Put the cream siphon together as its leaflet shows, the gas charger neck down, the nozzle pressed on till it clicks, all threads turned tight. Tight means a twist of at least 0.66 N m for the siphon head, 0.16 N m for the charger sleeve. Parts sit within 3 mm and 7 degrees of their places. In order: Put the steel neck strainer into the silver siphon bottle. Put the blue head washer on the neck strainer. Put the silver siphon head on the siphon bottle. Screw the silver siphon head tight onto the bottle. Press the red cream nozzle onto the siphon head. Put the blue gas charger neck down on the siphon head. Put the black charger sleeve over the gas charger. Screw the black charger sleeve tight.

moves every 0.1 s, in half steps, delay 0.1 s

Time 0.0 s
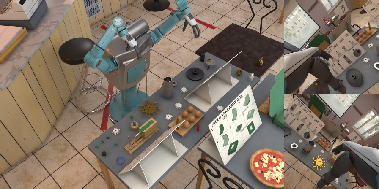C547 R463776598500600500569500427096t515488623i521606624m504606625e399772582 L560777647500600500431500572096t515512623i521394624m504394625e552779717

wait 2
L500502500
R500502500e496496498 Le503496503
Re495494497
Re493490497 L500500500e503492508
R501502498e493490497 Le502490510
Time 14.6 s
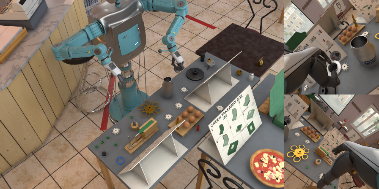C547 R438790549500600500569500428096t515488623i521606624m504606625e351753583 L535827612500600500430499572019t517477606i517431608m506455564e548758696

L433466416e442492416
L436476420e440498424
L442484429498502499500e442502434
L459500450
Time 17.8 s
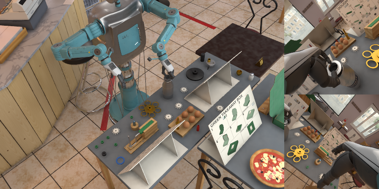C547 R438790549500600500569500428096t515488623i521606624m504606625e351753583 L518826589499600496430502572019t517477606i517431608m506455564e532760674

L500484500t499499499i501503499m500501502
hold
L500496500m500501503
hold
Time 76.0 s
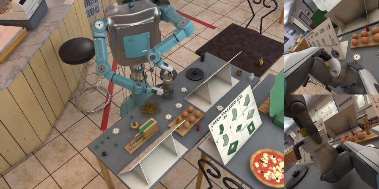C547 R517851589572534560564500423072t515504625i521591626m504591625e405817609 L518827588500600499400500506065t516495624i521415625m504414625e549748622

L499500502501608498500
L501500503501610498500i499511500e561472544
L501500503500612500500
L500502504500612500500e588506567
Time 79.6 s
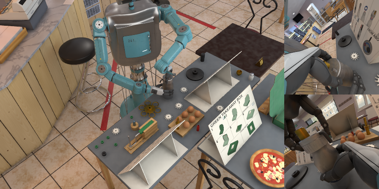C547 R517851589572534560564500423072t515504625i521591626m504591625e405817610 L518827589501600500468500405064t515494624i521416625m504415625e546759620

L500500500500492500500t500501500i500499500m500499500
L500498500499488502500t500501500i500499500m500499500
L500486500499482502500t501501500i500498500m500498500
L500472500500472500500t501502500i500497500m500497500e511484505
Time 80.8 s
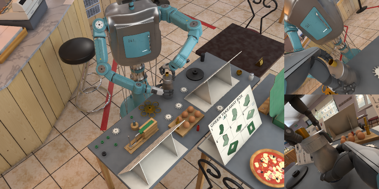C547 R517851589572534560564500423072t515504625i521591626m504591625e405817609 L518821589501600499570499429080t515501624i521406626m504406625e566758631

L499500502500388500500e567474575
L499500502499390502500
L497500501499402502500
L498500499499416502500e516452536
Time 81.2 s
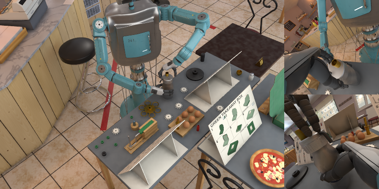C547 R517851589572534560564500423072t515504625i521591626m504591625e405816610 L518821589501600500599499511080t515501624i521406626m504406625e579753645

L498500499497424501500
L500498500497436501500
L498498504499448502500
L498500504502454501500e484460497
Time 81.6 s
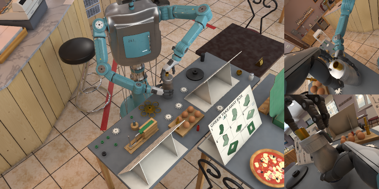C547 R517851589572534560564500423072t515504625i521591626m504591625e405817609 L518821589501600499579500562080t515501624i521406626m504406625e580741650

L497500501502454501500e501496503
L498502499502448501500e519538507
L500502500500432500500
L501498498498414499500
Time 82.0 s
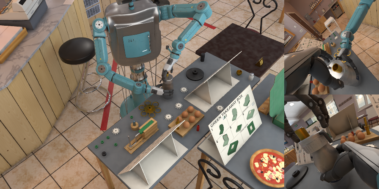C547 R517851589572534560564500423072t515504625i521591626m504591625e405817609 L517821589500600501554499584080t515501624i521406626m504406625e580739651

L499496497497400501500
L499498497497392501500e458518439
L499500497500388500500
L496500498500386500500e423506418
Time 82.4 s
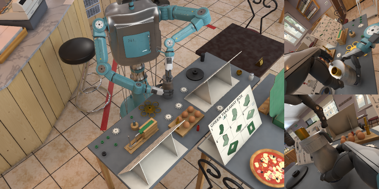C547 R517851589572534560564500423072t515504625i521591626m504591625e405816610 L518821589499600500489500599080t515501624i521406626m504406625e577746644

L498508499500390500500
L500518500501398498500e422522435
Re499502497 L499528502501420498500
L499530502501446498500
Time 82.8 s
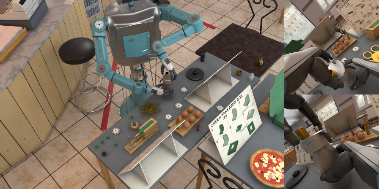C547 R517851589572534560564500423072t515504625i521591626m504591625e406816610 L518823589499600499423500564080t515501624i521406626m504406625e563750629

L499524502503470499500
L500510500
hold
hold
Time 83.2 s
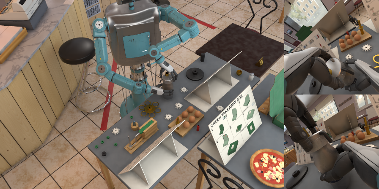C547 R517851589572534560564500423072t515503625i521591626m504591625e405817609 L517827589500600500409500541080t515501624i521406626m504406625e557754625

hold
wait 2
L501500498t500495500i500503500m500504500
L502500496500502500500t500494500i500504500m500505500
L501500498500504500500t500494500i500504500m500505500
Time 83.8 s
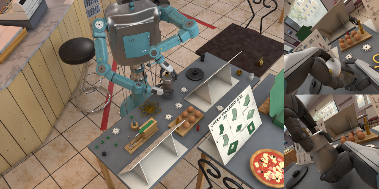C547 R517851589572534560564500423072t515504625i521591626m504591625e405817609 L517827589500600500409500542076t515499624i521408626m504408625e557754625

L501500498500504500500t500494500i500504500m500505500
L500500500500504500500t500499500i500504500m500505500
L500500500498506499500i500504500m500505500
L500500500498510499500i500504500m501500500
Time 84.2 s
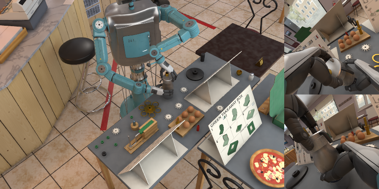C547 R517851589572534560564500423072t515504625i521591626m504591625e405817609 L517827588500600500410500544068t516495624i521412626m504413625e557754625

L500500500500518500500i500504500m500499500
L498500499500534500500t499495501i500501500m500501500
L498500499500552500500t499489501i500504500m500504500e528480522
L499500502500578500500t500483500i500509500m500506500
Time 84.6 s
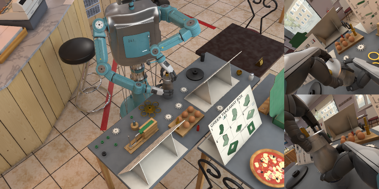C547 R517851589572534560564500423072t515504625i521591626m504591625e405817609 L517827588500600499420501560067t516496624i521414626m504413625e560753627

L499500502500600500500t500482499i500511499m500506499
L501502503500612500500e576484568
L501502503502614501500
L501500503502616501500t499483499i500510500e560482574
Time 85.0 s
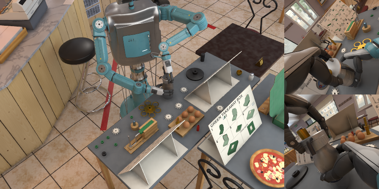C547 R517851589572534560564500423072t515504625i521591626m504591625e405816610 L517827589501600500478500598065t517494625i521415625m504414625e571749637

L503502503500610500500e535470553
L503500503499582502500
L502500501499550502500
L501500498502532501500t498485499m500507499
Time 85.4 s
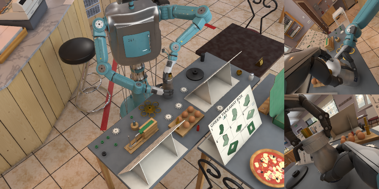C547 R517851589572534560564500423072t515504625i521591626m504591625e406816610 L517827589500600499543500590065t517493625i521414625m504414625e579744648

L502500501502526501500
L502500501500526500500
L502502501500528500500
L502502501503528499500e466456482
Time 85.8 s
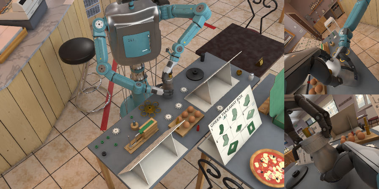C547 R517851589572534560564500423072t515504625i521591626m504591625e406816610 L517827589500600499560501580065t516493625i521414625m504414625e577738647

L503500499501528498500e477476487
L503500499500530500500
L503500499500534500500
L502500501500538500500
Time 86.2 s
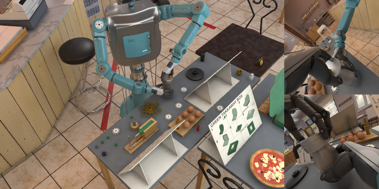C547 R517851589572534560564500423072t515504625i521591626m504591625e405817610 L517827589500600499575500566065t516493625i521414625m504414625e574735646

L502500501500540500500e532582512
L502500501500540500500e519574507
L502500501501544498500e511566501
L502502501501566498500e495572482
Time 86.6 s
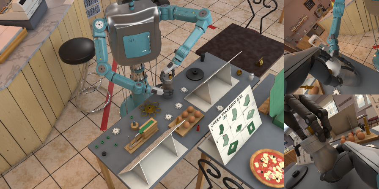C547 R517851589572534560564500423072t515504625i521591626m504591625e405817609 L517827589500600499591500542065t516493625i521414625m504414625e581750649

L504502500501594498500
L504500500500612500500
L504500500500616500500t497485499m501507499e435524426
L503502499501616498500
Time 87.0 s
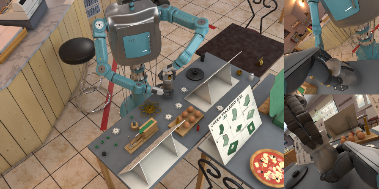C547 R517851589572535560564500423072t515504625i521591626m504591625e405817609 L518827589499600499597500477065t516493625i521414625m504413625e577762642

L503500499501616498500e414504425
L503500499500616496500e412494433
L502500496500616496500e413486445
L502500496500616496500
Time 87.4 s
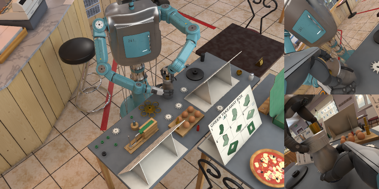C547 R517851589572534560564500423072t515504625i521591626m504591625e405817610 L518828589499600499550500413065t515493624i521414625m504413625e561763627

L502500496499614497500e437490469
L501500498499596497500
L501500498499572497500
L501500498499540497500t500485499
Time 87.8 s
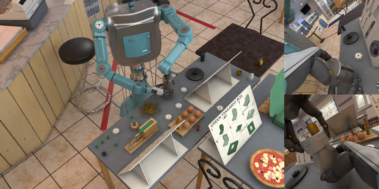C547 R517851589572534560564500423072t515504625i521591626m504591625e405817610 L518828589499600500480500402065t515493624i521414625m504413625e548762620

hold
hold
Lt501488500i500509500m500506500
L500500500498496499500t500495500i500503500m500502500
L500500500500492500500t500501500i500499500m500499500e500494500
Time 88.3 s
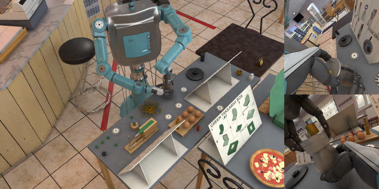C547 R517851589572534560564500423072t515504625i521591626m504591625e405817610 L518828589500600500469500405065t514493624i521414626m504413625e546761620

L500498500500488500500t500501500m500499500
L501484498498482499500t501501500i500498500m500498500
L500470500497470501500t501502500i500498500m500498500
L500468500499442502500t500505500i500495500m500495500
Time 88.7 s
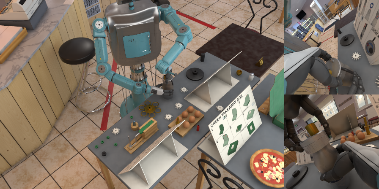C547 R517851589572534560564500423072t515504625i521591626m504591625e405817609 L518827589500600500477500403069t514495624i521412626m504411625e547760620

L500476500500414500500t500505500i500494500m500495500e541496521
L500490500500394500500m500497500e555500528
L500496500499386502500t501501500i500498500e570500539
L500500500501384503500
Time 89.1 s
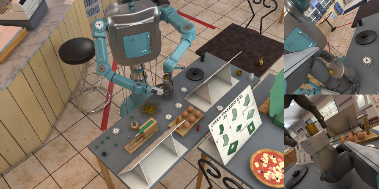C547 R517851589572534560564500423072t515504625i521591626m504591625e405817609 L518822588501600499531498405079t514500624i521406626m504406625e555759624

L500500500501382503500e582498560
L499502502499382502500
L500500500499382502500e579484578
L502500501499382502500
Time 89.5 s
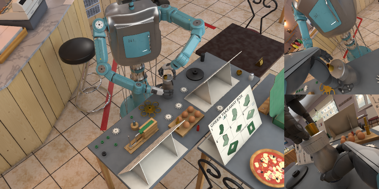C547 R517851589572534560564500423072t515504625i521591626m504591625e405817609 L518822588501600499591498460079t515500624i521406626m504406625e571758636

L500500500499386502500e551462570
L497498501498406504500
L497498501497426503500
L499502502497436501500
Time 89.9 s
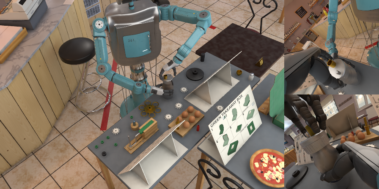C547 R517851589572535560564500423072t515504625i521591626m504591625e405816610 L518821588501600500593499536079t515500624i521406626m504406625e582752649

L499500502500438500500
L499500502501442503500e494468504
L497500501501444503500e507510508
L499500502500444500500e517544510
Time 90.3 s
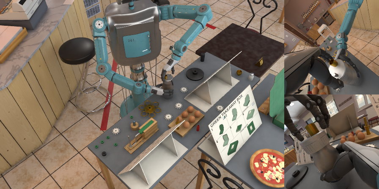C547 R517851589572534560564500423072t515504625i521591626m504591625e405816610 L518822589501600500569500572079t515500624i521406626m504406625e581743651

Re497500501 L501498498500440500500e512554503
L501500498500424500500
L499500497498406499500
L499500497497394501500
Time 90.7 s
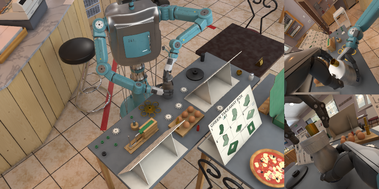C547 R517851589572535560564500423072t515504625i521591626m504591625e405817609 L518822589500600501531499595079t515500624i521406626m504406625e583752651

L499500497497386501500e441510422
L498500499500382500500
L498500499501382498500
L499502502501382498500e409498425
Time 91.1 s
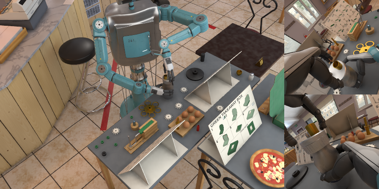C547 R517851589572534560564500423072t515504625i521591626m504591625e405817610 L518821588499600499454500589079t515500624i521406626m504406625e573755638

Re500500500 L498502504503382499500e405460434
L497506501501386498500e406448446
Re497502497 L500514500501392498500e419466460
L501522498501414498500e444494474
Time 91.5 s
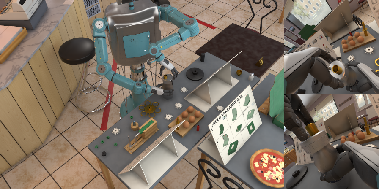C547 R517851589572534560564500423072t515504625i521591626m504591625e405817609 L518822589500600499404500527079t515500624i521406626m504406625e555751624

L502528501500442500500
L501528503500470500500
L500512500500488500500
hold
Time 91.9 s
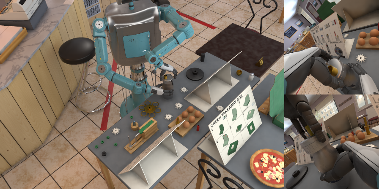C547 R517851589572534560564500423072t515504625i521591626m504591625e405817610 L518827589500600499402500481079t515500624i521406626m504406625e547752621

hold
hold
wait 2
L500500500500502500500t500496500i500503500m500504500
Lt500495500i500504500m500505500
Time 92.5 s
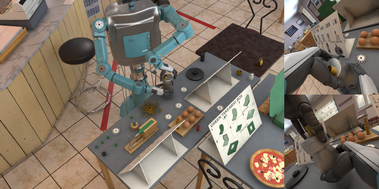C547 R517851589572534560564500423072t515504625i521591626m504591625e405817610 L518827588500600499402500480079t515500624i521406626m504406625e547753620

L498500499500504500500t500495500i500504500m500505500
L497500501500504500500t500495500i500504500m500505500
L499500502500506500500t500495500i500504500m500505500
L500500500500506500500t500499500i500504500m500505500
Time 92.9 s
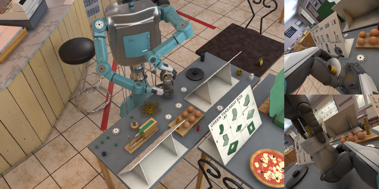C547 R517851589572534560564500423072t515504625i521591626m504591625e405817610 L517827588500600499402500482069t515495624i521410626m505412625e547753620

L500500500500510500500t500501500i500505500m499500500
L500500500500516500500t499496500i500501500m500501500
L498500499500530500500t499488500i500505500m500502500
Rt502533496i500478499m500488500 L498500499500548500500t500482499i500508500m500505499
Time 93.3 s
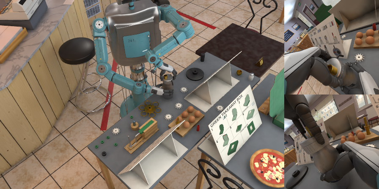C547 R517851589572534560564500423072t515504625i521591626m504591625e405817610 L518828588500600499400500492067t516495624i521413625m504413625e548752621

L500500500500574500500t499483499i499510500m500506499
L500500500500594500500t499483499i499511500m500508499e542466524
L499500502500606500500
R500500500 L499500502501608498500
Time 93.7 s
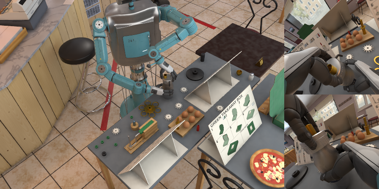C547 R517851589572534560564500423072t515504625i521591626m504591626e405817610 L517828588500600499411501546064t516492624i521414626m503414625e553748624

L501500503501608498500e569476552
L501500503502608501500e579494563
Re500500500 L500500504502608501500e587512573
L501502503500608500500e583522578
